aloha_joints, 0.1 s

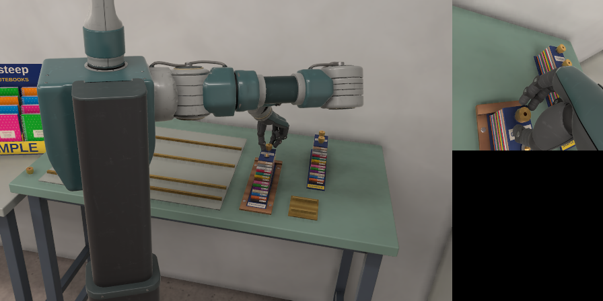R joints 75 97 -99 121 -141 73 -77, 375 -484 81, 0 0 -100, 44 -90 0, 28, tips 15 25 124, 24 68 125, 6 69 125, -10 40 66, -22 39 59. Torso joints 741. Base. Camera -854 7 768, 84 -24 -48, -25 -97 4
[1.307, 1.684, -1.733, 2.108, -2.457, 1.279, -1.337, 0.29, 0.015, 0.025, 0.124, 0.024, 0.068, 0.125, 0.006, 0.069, 0.125, -0.010, 0.040, 0.066, -0.022, 0.039, 0.059, 0.741, 0.000, 0.000, 0.000]

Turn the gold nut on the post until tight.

[1.314, 1.691, -1.737, 2.112, -2.459, 1.276, -1.336, 0.30, 0.015, 0.025, 0.124, 0.024, 0.069, 0.125, 0.006, 0.069, 0.125, -0.010, 0.041, 0.066, -0.021, 0.039, 0.059, 0.740, 0.000, 0.000, 0.000]
